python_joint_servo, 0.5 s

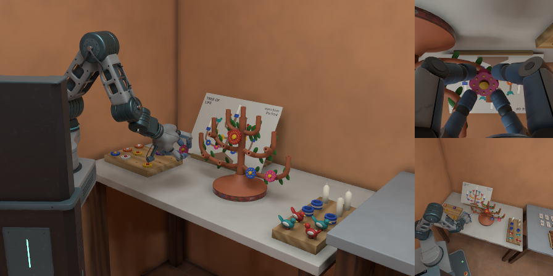R joints -7 119 31 134 -50 -5 -111, 336 -389 156, 61 -53 -60, 78 26 57, 35, tips 0 -27 157, 27 0 157, 0 27 157, -27 0 156. Torso joints 574. Base. Camera -1284 -445 712, 95 -2 -30, -2 -100 2
arm.servo_j([-0.115, 2.069, 0.535, 2.338, -0.869, -0.094, -1.942])
arm.gripper.move(0.035)
arm.move_thumb(0.000, -0.027, 0.157)
arm.move_index(0.027, 0.000, 0.157)
arm.move_middle(0.000, 0.027, 0.157)
arm.move_ring(-0.027, 0.000, 0.156)
torso.move(0.574)
base.move(0.000, 0.000, 0.000)

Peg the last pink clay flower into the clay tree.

arm.servo_j([0.192, 1.993, 0.888, 2.069, -1.120, -0.012, -2.147])
arm.gripper.move(0.020)
arm.move_thumb(0.000, -0.014, 0.152)
arm.move_index(0.010, 0.000, 0.149)
arm.move_middle(0.000, 0.008, 0.149)
arm.move_ring(-0.011, 0.000, 0.149)
